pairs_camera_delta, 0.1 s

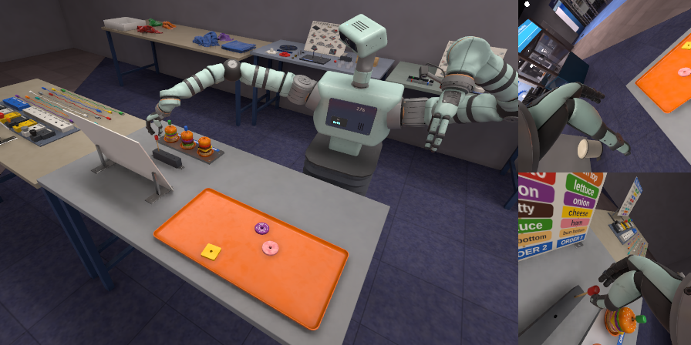R -461 -175 1271, -4 79 61, -93 -25 26, 26, tips 12 21 104, 17 59 106, 4 59 105. L 424 -88 706, -4 80 60, 45 -53 72, 81, tips 13 10 103, 18 -89 104, 3 -90 105. Base. Camera 782, 4 -79 -61

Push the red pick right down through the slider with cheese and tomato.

R: position x=+0 y=+12 z=+9 grip=-9 thumb thumb_x=+0 thumb_y=+5 thumb_z=+0 index index_x=+0 index_y=-6 index_z=+0 middle middle_x=+0 middle_y=-5 middle_z=+0 | L: position x=+0 y=+0 z=+0 | base forward=+0 left=+0 turn_left=+0.0
